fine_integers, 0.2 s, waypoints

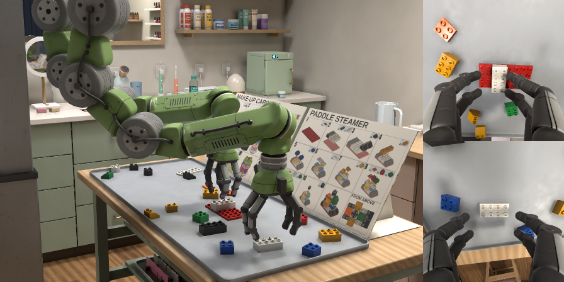R 399 -432 881, 0 1 -100, 99 -13 0, 81, tips 18 -50 147, 18 47 147, -18 47 147, -18 -47 147. L 446 -120 880, 0 0 -100, 4 -100 0, 43, tips 18 30 146, 18 -29 146, -18 -29 146, -18 30 146. Base. Camera -285 -1401 1348, 47 86 -21, 88 -48 0
39892,-43201,88076,-23581,-20665,-16,8073,1842,-4973,14676,1842,4699,14676,-1842,4699,14676,-1842,-4696,14677,44598,-11950,87954,31390,584,19,4324,1846,2984,14596,1842,-2940,14615,-1842,-2928,14605,-1842,2978,14604,0,0,0

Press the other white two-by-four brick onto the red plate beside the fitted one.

39882,-43207,88082,-23782,-20464,-59,6849,1842,-4873,14676,1842,4600,14676,-1842,4599,14676,-1842,-4596,14677,45988,-7987,89283,31345,1953,7,4332,1845,2949,14696,1842,-2973,14608,-1842,-2932,14596,-1842,3024,14598,-3,-1,0
